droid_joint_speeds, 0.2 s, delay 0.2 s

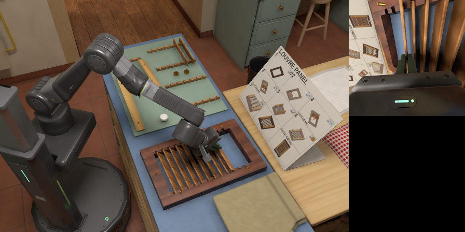R joints 93 53 60 40 43 24, 66 -716 934, 41 -49 -77, -47 60 -64, 5. Torso joints 451. Base. Camera -695 -747 2001, 62 17 -76, 27 -96 0

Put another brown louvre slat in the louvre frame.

[-0.01, 0.04, -0.03, 0.00, -0.02, 0.01, 1.00, 0.000, 0.000, 0.000, 0.00]
